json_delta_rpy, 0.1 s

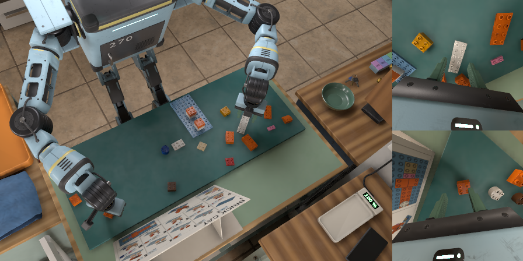R 611 -351 862, -1 2 -100, -73 -68 0, 49. L 532 271 864, -1 1 -100, 77 64 0, 49. Base. Camera 981 -294 2019, -38 27 -88, 51 86 4

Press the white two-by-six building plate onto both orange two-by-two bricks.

{}
